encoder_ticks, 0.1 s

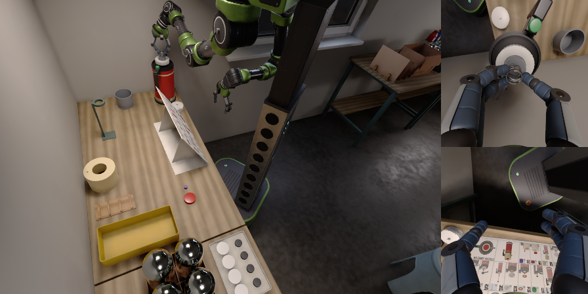R joints -70 -26 126 -40 -97 -97, 222 -45 169, 0 0 -100, -94 33 0, 92, tips 0 -55 146, 12 54 147, -12 54 147. L joints -32 45 65 -38 -95 -115, 667 -62 342, 0 1 -100, 75 66 0, 18, tips 0 19 144, 12 -17 146, -12 -15 146. Torso joints 703. Base. Camera -263 962 1041, 27 -61 -74, -85 -51 11
1255,1752,3480,1589,947,943,92,0,-55,146,12,54,147,-12,54,147,1686,2558,2788,1610,968,734,18,0,19,144,12,-17,146,-12,-15,146,703,0,0,2048

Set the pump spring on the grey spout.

1256,1752,3480,1590,947,942,92,0,-55,146,12,54,146,-12,54,147,1686,2558,2784,1610,970,737,3,0,18,144,12,-16,145,-12,-14,146,703,0,0,2048
